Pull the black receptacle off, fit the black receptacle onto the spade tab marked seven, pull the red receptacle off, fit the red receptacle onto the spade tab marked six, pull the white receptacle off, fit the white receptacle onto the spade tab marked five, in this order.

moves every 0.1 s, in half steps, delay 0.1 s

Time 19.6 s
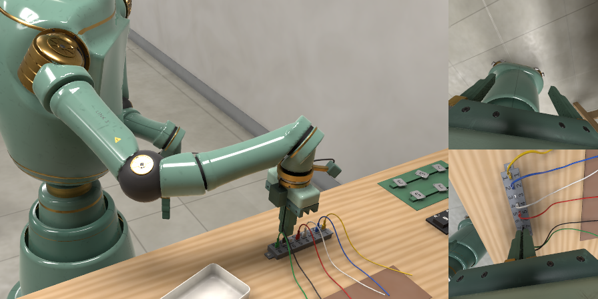C530 R541671460500600501552501415003e472628443 L473723548500600499494499400110e428678606

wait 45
R500500500
R500504500
R498510500
R498516500
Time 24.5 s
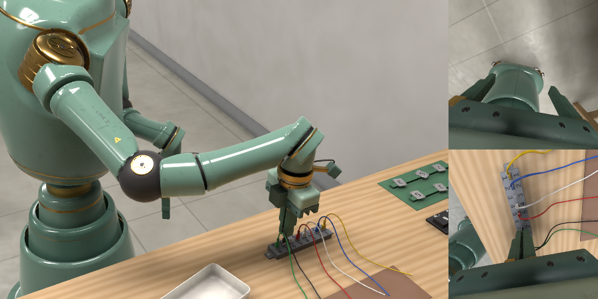C530 R541672460500600501552501415003e472629443 L473723548500600499494499400110e428678606

R498520500
R498524500
R498528500
R498530500
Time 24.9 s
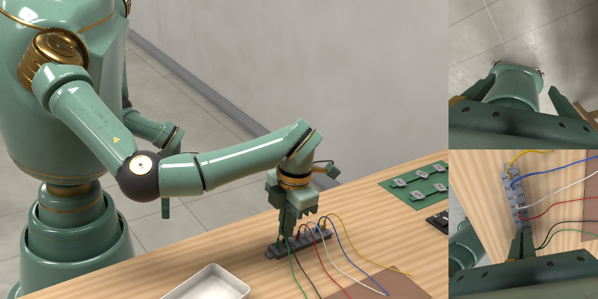C530 R541672460501600501552500415003e471629443 L473723549500600499494499400110e428678606

R496530499
R496532499
R498528498501500504497
hold
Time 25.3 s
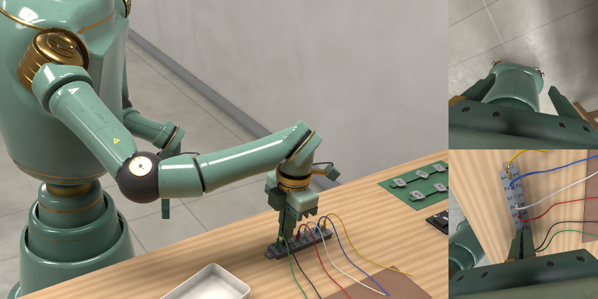C530 R541673460501600501552500415003e471630443 L473723549500600499494499400110e429678606

R496526501500500502506
hold
hold
hold
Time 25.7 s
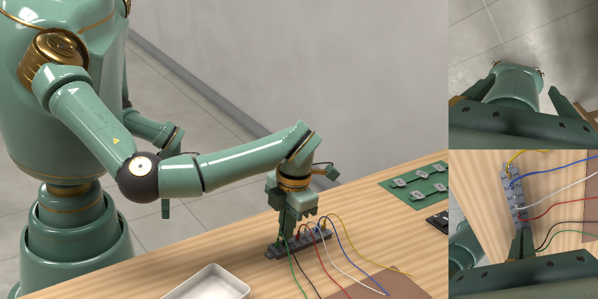C530 R541673460501600501552500415003e471630443 L473723549500600499494499400110e429678606

hold
R498510500
R498492502501500504527
R498470502
R500450502500500498500
